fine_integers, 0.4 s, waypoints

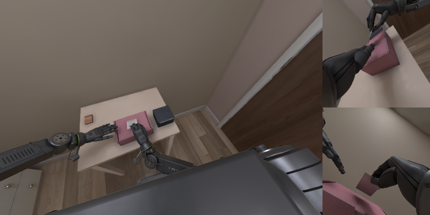R 418 67 923, 88 33 -33, 34 4 94, 0, tips 13 35 104, 17 43 105, 4 44 105, -11 38 101, -24 40 92. L 413 233 867, 8 -18 -98, -40 89 -20, 25, tips 46 -87 62, 22 -120 81, 3 -129 86, -15 -123 81, -34 -105 70. Base. Head -15 54. Camera 123 -17 1472, 57 -15 -81, -26 -97 0
41826,6697,92311,13005,17184,12833,0,1269,3476,10401,1747,4344,10547,374,4353,10527,-1059,3821,10126,-2361,3961,9202,41266,23265,86731,-6498,30153,-3043,2476,4620,-8730,6241,2208,-12047,8086,340,-12886,8552,-1460,-12267,8112,-3388,-10466,6999,0,0,0,-2625,9419

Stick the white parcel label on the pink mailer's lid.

41887,6765,90015,12602,16791,13126,13,1356,4521,9937,1737,3674,10300,391,3965,10327,-1054,3798,10114,-2358,3955,9202,42237,21846,86697,-6501,30151,-3041,2434,4631,-8719,6290,2219,-11993,8142,323,-12845,8567,-1459,-12333,8078,-3427,-10455,7043,-6,-3,-2,-2620,9416
